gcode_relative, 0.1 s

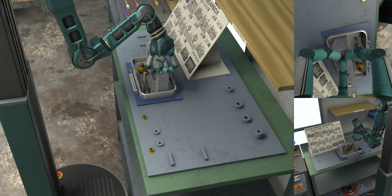R 426 11 1003, 0 0 -100, -75 66 0, 10, tips 0 -14 136, 12 7 136, -11 6 136. Base. Camera 151 -1169 1941, 14 73 -66, 98 -19 -1

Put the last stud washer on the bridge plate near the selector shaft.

G91 G1 X0.2 Y0.1 Z-2.3 A0.0 B0.0 C0.0 S0.0
